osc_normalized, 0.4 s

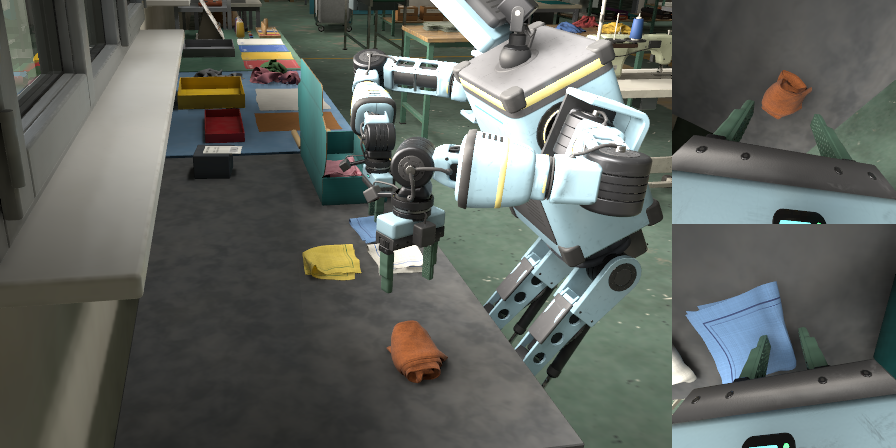R 390 -143 26, 1 0 -100, 7 -100 0, 41. L 483 463 161, 0 1 -100, -92 -40 0, 80. Base. Camera 801 1470 710, -17 -90 -40, -98 18 2

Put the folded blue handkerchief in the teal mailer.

[0.000, 0.000, -0.022, 0.000, 0.000, 0.000, 0.26, 0.000, 0.000, 0.000, 0.000, 0.000, 0.000, -0.45, 0.000, 0.000, 0.000]
